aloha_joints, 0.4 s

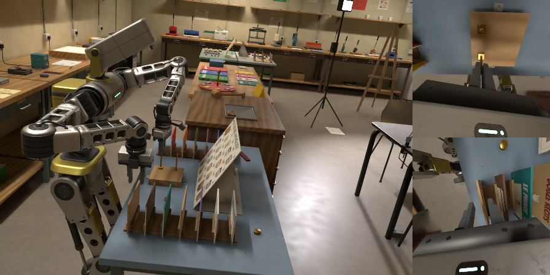R joints 122 94 -124 139 -86 83 134, 267 -293 153, 0 17 -98, 100 2 0, 30. L joints 109 22 -120 127 -89 62 -91, 297 66 108, 0 0 -100, -19 -98 0, 5. Torso joints 437. Base. Camera 512 -1387 742, -1 94 -35, 99 5 10
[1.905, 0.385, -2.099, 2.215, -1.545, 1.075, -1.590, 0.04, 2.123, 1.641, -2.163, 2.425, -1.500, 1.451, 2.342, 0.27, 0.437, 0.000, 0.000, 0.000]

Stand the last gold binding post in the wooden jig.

[1.886, 0.377, -2.114, 2.209, -1.573, 1.064, -1.580, 0.00, 2.124, 1.641, -2.163, 2.425, -1.500, 1.451, 2.342, 0.27, 0.437, 0.000, 0.000, 0.000]
